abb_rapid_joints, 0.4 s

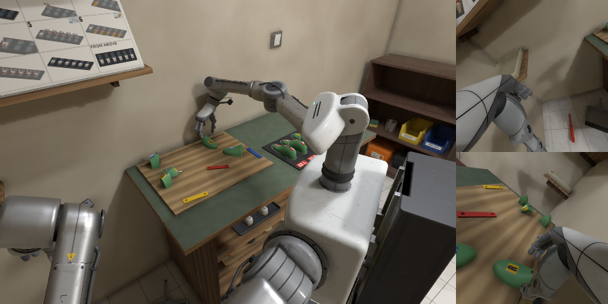R joints 85 58 -87 43 141 -77 -78, 750 -424 82, 0 0 -100, 28 96 0, 59, tips 12 13 134, 26 88 135, 7 89 136, -11 43 71. L joints 28 79 9 129 78 -97 44, 520 429 250, 0 0 -100, -100 0 0, 104, tips 9 10 133, 25 -112 135, 7 -113 135, -11 -113 131. Torso joints 587. Base. Camera -2 511 761, 46 -69 -56, -84 -54 -3
T_ROB_R: MoveAbsJ [85.0,58.0,-86.7,43.1,140.6,-76.6,-77.7], vmax, fine, tool0;
T_ROB_R: g_MoveTo 58.8;
T_ROB_R: Set_thumb [12.5,13.3,133.8];
T_ROB_R: Set_index [26.0,88.1,135.4];
T_ROB_R: Set_middle [6.7,88.6,135.5];
T_ROB_R: Set_ring [-10.6,43.2,71.4];
T_ROB_L: MoveAbsJ [27.6,79.4,9.0,129.4,78.3,-97.3,44.3], vmax, fine, tool0;
T_ROB_L: g_MoveTo 103.7;
T_ROB_L: Set_thumb [8.8,9.9,133.1];
T_ROB_L: Set_index [24.9,-112.5,134.8];
T_ROB_L: Set_middle [6.5,-112.6,135.3];
T_ROB_L: Set_ring [-11.4,-113.3,131.3];
Set_torso [587.4];
Set_base [0.0,0.0,0.0];

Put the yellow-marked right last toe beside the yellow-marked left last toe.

T_ROB_R: MoveAbsJ [80.9,56.7,-84.9,42.8,139.6,-74.2,-79.6], vmax, fine, tool0;
T_ROB_R: g_MoveTo 58.7;
T_ROB_R: Set_thumb [12.5,13.6,133.8];
T_ROB_R: Set_index [25.9,87.8,135.4];
T_ROB_R: Set_middle [6.6,88.1,135.6];
T_ROB_R: Set_ring [-10.5,43.3,70.6];
T_ROB_L: MoveAbsJ [27.6,79.4,9.1,129.4,78.4,-97.3,44.3], vmax, fine, tool0;
Set_base [0.0,0.1,0.0];
